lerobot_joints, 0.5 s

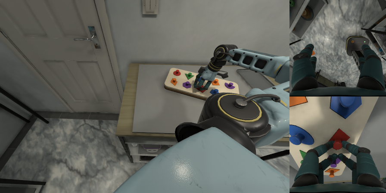R joints 81 123 -97 100 -79 69 29, 235 -603 63, 14 9 -99, -56 83 0, 11, tips 19 -14 131, 19 14 131, -19 8 129, -19 -8 129. L joints 155 86 -135 109 -80 108 -67, 381 422 246, 0 0 -100, 0 -100 0, 112, tips 19 66 131, 19 -66 131, -19 -66 131, -19 66 131. Torso joints 677. Base. Head -43 51. Camera 106 -51 551, 46 -43 -78, -68 -73 0
{"right_j1.pos": 80.5, "right_j2.pos": 122.9, "right_j3.pos": -97.2, "right_j4.pos": 100.1, "right_j5.pos": -78.7, "right_j6.pos": 69.0, "right_j7.pos": 29.4, "right_grip.pos": 10, "right_thumb_x.pos": 18.7, "right_thumb_y.pos": -13.6, "right_thumb_z.pos": 130.9, "right_index_x.pos": 18.6, "right_index_y.pos": 13.9, "right_index_z.pos": 130.9, "right_middle_x.pos": -18.6, "right_middle_y.pos": 7.6, "right_middle_z.pos": 129.0, "right_ring_x.pos": -18.6, "right_ring_y.pos": -8.0, "right_ring_z.pos": 128.8, "left_j1.pos": 155.4, "left_j2.pos": 86.2, "left_j3.pos": -135.4, "left_j4.pos": 109.2, "left_j5.pos": -79.8, "left_j6.pos": 107.5, "left_j7.pos": -67.0, "left_grip.pos": 100, "left_thumb_x.pos": 18.6, "left_thumb_y.pos": 66.1, "left_thumb_z.pos": 131.0, "left_index_x.pos": 18.6, "left_index_y.pos": -66.0, "left_index_z.pos": 131.1, "left_middle_x.pos": -18.6, "left_middle_y.pos": -66.0, "left_middle_z.pos": 131.1, "left_ring_x.pos": -18.6, "left_ring_y.pos": 66.1, "left_ring_z.pos": 131.0, "t1.pos": 676.6, "forward.pos": 0.0, "left.pos": 0.0, "turn_left.pos": 0.0, "pan.pos": -43.1, "tilt.pos": 51.1}

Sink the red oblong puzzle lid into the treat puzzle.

{"right_j1.pos": 80.5, "right_j2.pos": 123.0, "right_j3.pos": -97.2, "right_j4.pos": 100.3, "right_j5.pos": -78.6, "right_j6.pos": 68.9, "right_j7.pos": 29.4, "right_grip.pos": 23, "right_thumb_x.pos": 18.7, "right_thumb_y.pos": -22.1, "right_thumb_z.pos": 130.9, "right_index_x.pos": 18.6, "right_index_y.pos": 23.0, "right_index_z.pos": 130.9, "right_middle_x.pos": -18.6, "right_middle_y.pos": 18.4, "right_middle_z.pos": 130.0, "right_ring_x.pos": -18.6, "right_ring_y.pos": -17.7, "right_ring_z.pos": 129.9, "left_j1.pos": 155.4, "left_j2.pos": 86.1, "left_j3.pos": -135.4, "left_j4.pos": 109.2, "left_j5.pos": -79.7, "left_j6.pos": 107.5, "left_j7.pos": -67.0, "left_grip.pos": 100, "left_thumb_x.pos": 18.6, "left_thumb_y.pos": 66.1, "left_thumb_z.pos": 131.0, "left_index_x.pos": 18.6, "left_index_y.pos": -66.0, "left_index_z.pos": 131.1, "left_middle_x.pos": -18.6, "left_middle_y.pos": -66.0, "left_middle_z.pos": 131.1, "left_ring_x.pos": -18.6, "left_ring_y.pos": 66.1, "left_ring_z.pos": 131.0, "t1.pos": 676.4, "forward.pos": -0.2, "left.pos": -0.1, "turn_left.pos": 0.0, "pan.pos": -43.1, "tilt.pos": 51.1}
